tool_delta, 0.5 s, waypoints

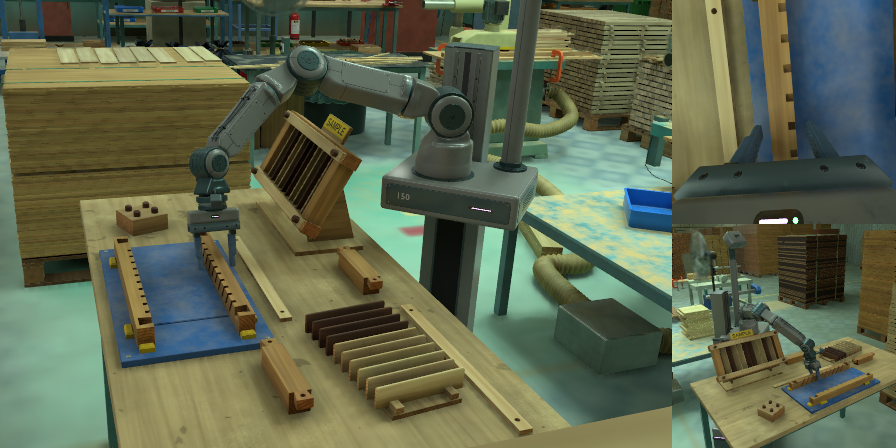R -240 706 1604, 10 96 -26, -94 0 -34, 62. Base. Camera 754, 1 35 94, 100 -4 0

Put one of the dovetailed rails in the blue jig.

R522484455500501500500 B500500500
